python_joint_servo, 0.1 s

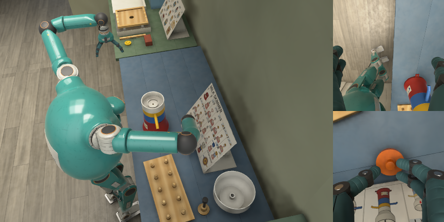R joints 89 65 -108 105 89 -54 -1, 419 -266 52, -1 0 -100, 53 85 0, 24, tips 0 -21 145, 12 20 146, -12 20 146. L joints 96 109 -79 116 -70 91 3, 333 425 321, 0 0 -100, 90 -43 0, 126, tips 0 78 143, 12 -78 145, -12 -78 145. Torso joints 486. Base. Camera -130 -961 1470, 33 54 -78, 83 -56 -4
right.servo_j([1.554, 1.143, -1.880, 1.834, 1.548, -0.946, -0.015])
right.gripper.move(0.024)
right.move_thumb(0.000, -0.021, 0.145)
right.move_index(0.012, 0.020, 0.146)
right.move_middle(-0.012, 0.020, 0.146)
left.servo_j([1.679, 1.895, -1.384, 2.027, -1.227, 1.588, 0.056])
left.gripper.move(0.126)
left.move_thumb(0.000, 0.078, 0.143)
left.move_index(0.012, -0.078, 0.145)
left.move_middle(-0.012, -0.078, 0.145)
torso.move(0.486)
base.move(0.000, 0.000, 0.000)

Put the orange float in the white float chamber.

right.servo_j([1.539, 1.118, -1.903, 1.809, 1.530, -0.911, -0.009])
right.gripper.move(0.023)
right.move_thumb(0.000, -0.020, 0.146)
right.move_index(0.012, 0.019, 0.147)
right.move_middle(-0.012, 0.018, 0.147)
left.servo_j([1.680, 1.897, -1.382, 2.028, -1.226, 1.589, 0.057])
left.move_thumb(0.000, 0.079, 0.144)
left.move_index(0.012, -0.077, 0.145)
left.move_middle(-0.012, -0.077, 0.145)
